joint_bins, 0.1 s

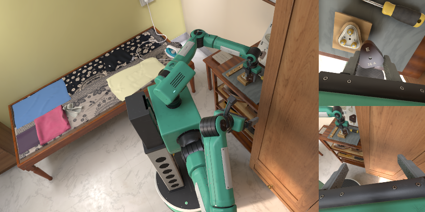R joints 12 106 64 134 -50 79 27, 284 -246 549, 68 39 -62, 61 -78 17, 110. L joints 87 48 -92 99 -93 86 74, 604 260 102, 1 0 -100, 38 -92 0, 50. Torso joints 556. Base. Camera 25 -734 1391, -4 62 -78, 95 -23 -23

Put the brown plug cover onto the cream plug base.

128 128 128 128 128 128 128 255 127 135 129 128 128 127 91 94 128 128 128 128
